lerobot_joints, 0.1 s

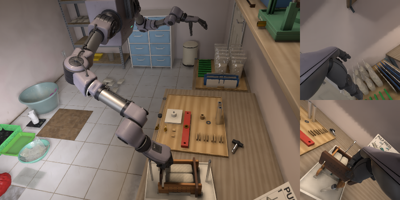R joints -21 82 75 112 -35 -40, 391 -698 184, 0 0 -100, 99 13 0, 3, tips 15 40 124, 21 58 125, 5 57 125, -12 43 56, -28 40 51. L joints -8 51 132 19 -57 39, 499 380 347, 43 0 -90, -90 0 -43, 96, tips 15 12 123, 26 -105 124, 5 -106 125, -16 -106 122, -40 -102 103. Torso joints 558. Base. Camera 503 -1161 872, -22 77 -61, 97 21 -8
{"right_j1.pos": -20.9, "right_j2.pos": 81.6, "right_j3.pos": 74.5, "right_j4.pos": 112.4, "right_j5.pos": -35.5, "right_j6.pos": -40.2, "right_grip.pos": 3, "right_thumb_x.pos": 15.1, "right_thumb_y.pos": 39.5, "right_thumb_z.pos": 123.7, "right_index_x.pos": 21.4, "right_index_y.pos": 58.0, "right_index_z.pos": 124.8, "right_middle_x.pos": 5.0, "right_middle_y.pos": 56.7, "right_middle_z.pos": 124.8, "right_ring_x.pos": -11.8, "right_ring_y.pos": 42.8, "right_ring_z.pos": 55.8, "right_little_x.pos": -27.7, "right_little_y.pos": 40.0, "right_little_z.pos": 50.9, "left_j1.pos": -7.6, "left_j2.pos": 51.1, "left_j3.pos": 132.4, "left_j4.pos": 18.7, "left_j5.pos": -56.8, "left_j6.pos": 38.6, "left_grip.pos": 100, "left_thumb_x.pos": 15.0, "left_thumb_y.pos": 12.0, "left_thumb_z.pos": 123.1, "left_index_x.pos": 25.9, "left_index_y.pos": -105.4, "left_index_z.pos": 124.4, "left_middle_x.pos": 5.0, "left_middle_y.pos": -106.2, "left_middle_z.pos": 125.3, "left_ring_x.pos": -16.1, "left_ring_y.pos": -106.3, "left_ring_z.pos": 121.7, "left_little_x.pos": -39.7, "left_little_y.pos": -102.0, "left_little_z.pos": 103.2, "t1.pos": 557.8, "forward.pos": 0.0, "left.pos": 0.0, "turn_left.pos": 0.0}

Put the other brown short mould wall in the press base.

{"right_j1.pos": -15.3, "right_j2.pos": 77.8, "right_j3.pos": 70.6, "right_j4.pos": 112.6, "right_j5.pos": -41.1, "right_j6.pos": -46.2, "right_grip.pos": 0, "right_thumb_x.pos": 19.2, "right_thumb_y.pos": 68.7, "right_thumb_z.pos": 109.6, "right_index_x.pos": 20.4, "right_index_y.pos": 43.0, "right_index_z.pos": 118.7, "right_middle_x.pos": 5.0, "right_middle_y.pos": 40.7, "right_middle_z.pos": 116.0, "right_ring_x.pos": -11.7, "right_ring_y.pos": 42.9, "right_ring_z.pos": 55.8, "right_little_x.pos": -27.5, "right_little_y.pos": 40.0, "right_little_z.pos": 50.9, "left_j1.pos": -7.7, "left_j2.pos": 51.3, "left_j3.pos": 132.4, "left_j4.pos": 18.7, "left_j5.pos": -56.7, "left_j6.pos": 38.8, "left_grip.pos": 100, "left_thumb_x.pos": 15.0, "left_thumb_y.pos": 11.9, "left_thumb_z.pos": 123.1, "left_index_x.pos": 25.9, "left_index_y.pos": -105.4, "left_index_z.pos": 124.4, "left_middle_x.pos": 5.0, "left_middle_y.pos": -106.2, "left_middle_z.pos": 125.3, "left_ring_x.pos": -16.1, "left_ring_y.pos": -106.3, "left_ring_z.pos": 121.7, "left_little_x.pos": -39.7, "left_little_y.pos": -102.0, "left_little_z.pos": 103.2, "t1.pos": 557.7, "forward.pos": 0.2, "left.pos": -0.1, "turn_left.pos": 0.0}
